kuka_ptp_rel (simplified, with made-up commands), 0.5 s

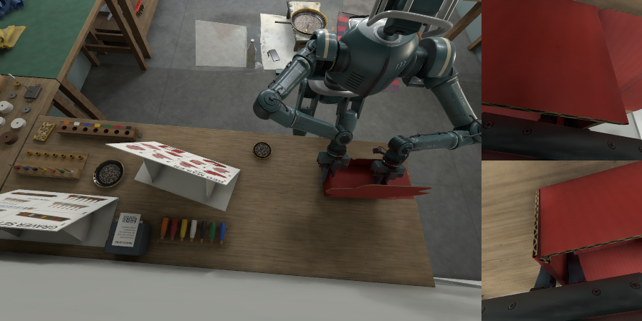R joints 91 39 -105 121 -130 74 -92, 474 -120 37, 54 2 -84, -4 100 0, 17. L joints 70 36 -84 115 41 -87 79, 488 108 18, 54 2 -84, -1 100 2, 13. Torso joints 304. Base. Camera 773 -484 906, -38 -1 -93, -7 100 2

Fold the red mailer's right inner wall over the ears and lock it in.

R: PTP_REL {A1 -1.58, A2 0.62, A3 -1.03, A4 -0.53, A5 -2.18, A6 -1.36, A7 0.11}
R: GRIP(18.9)
L: PTP_REL {A1 0.01, A2 -0.06, A3 0.00, A4 -0.12, A5 0.04, A6 0.03, A7 -0.05}
L: GRIP(13.1)
